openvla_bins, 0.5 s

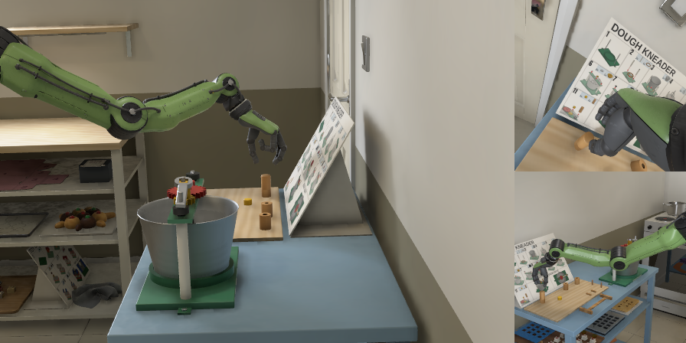R 23 -34 2037, 3 97 25, 99 0 -14, 38, tips 15 20 124, 24 73 126, 6 73 125, -10 40 66. Base. Camera 571, -3 -97 -24

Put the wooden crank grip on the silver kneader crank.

128 140 131 127 126 128 101 128 128 128 128 128 128 128 128 128 128 128 128 128 128 128
